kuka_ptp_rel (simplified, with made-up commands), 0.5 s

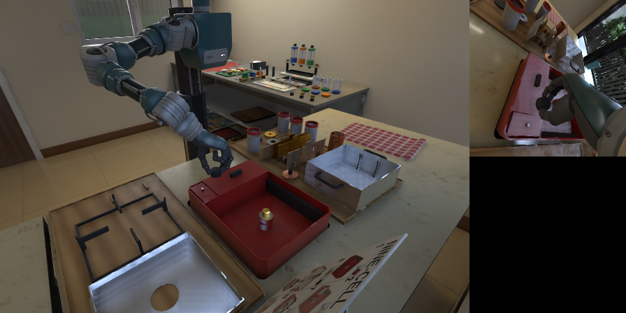R joints 58 71 -72 84 115 -54 -74, 526 -346 873, 12 -5 -99, 35 94 -1, 25, tips 15 25 124, 24 66 125, 6 65 125, -10 43 56, -22 42 51. Torso joints 711. Base. Camera 1025 -724 1277, -64 58 -50, 68 73 -2

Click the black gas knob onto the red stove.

PTP_REL {A1 -1.78, A2 1.19, A3 -0.62, A4 -5.85, A5 5.01, A6 -1.40, A7 -8.81}
GRIP(10.4)
